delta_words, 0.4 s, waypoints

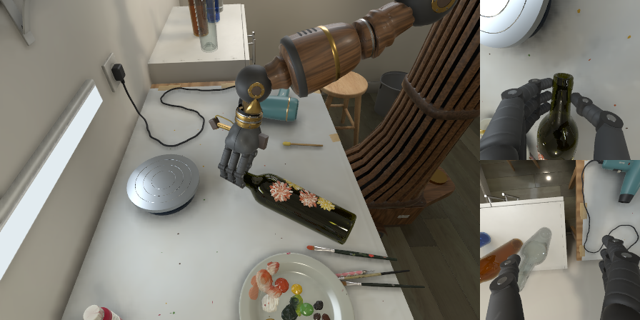R -100 202 1073, 0 100 0, 2 0 -100, 126, tips 0 -75 145, 23 74 147, 0 74 147, -23 74 147. L -17 517 437, -16 97 -20, 52 26 82, 28, tips 0 25 144, 23 -19 146, 0 -20 146, -23 -21 146. Camera 516, -2 73 69, 100 3 0

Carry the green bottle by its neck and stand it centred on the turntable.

R right 0 L up 36 near 2 tipaway 5 tipleft 6 close 15t500477491i500512496m500511496r500511497
